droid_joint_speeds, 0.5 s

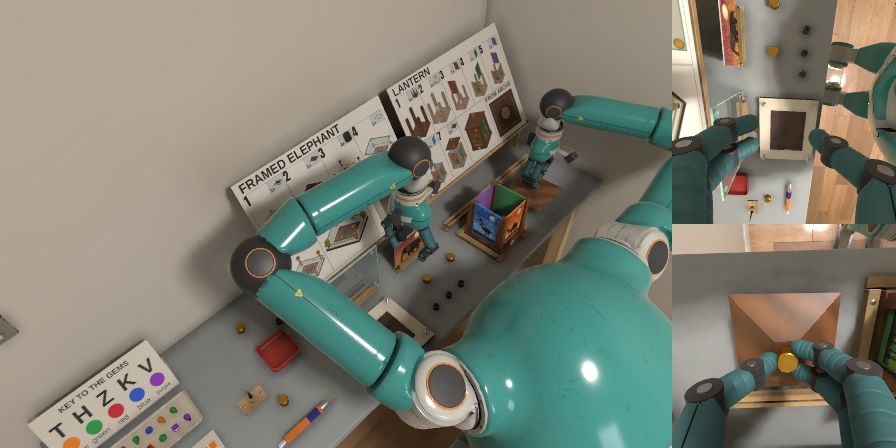R joints -1 99 37 112 -80 93 110, 395 -445 75, 1 1 -100, -12 99 1, 10, tips 0 -13 144, 12 14 146, -12 13 146. L joints 145 58 -71 118 -55 95 -79, 342 49 236, 1 -1 -100, -100 -10 -1, 45, tips 0 31 145, 12 -31 146, -12 -31 147. Torso joints 353. Base. Camera -117 454 975, 60 -32 -73, -58 -81 -12

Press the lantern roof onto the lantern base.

[0.26, 0.22, 0.34, -0.26, 0.37, 0.51, 0.07, 1.00, 0.000, 0.002, -0.001, 0.000, -0.002, 0.000, 0.000, -0.001, -0.001, 0.00, 0.00, 0.00, 0.00, 0.00, 0.00, 0.00, 0.64, 0.000, 0.000, 0.000, 0.000, 0.000, 0.000, 0.000, 0.000, 0.000, 0.000, 0.000, 0.000, 0.000]
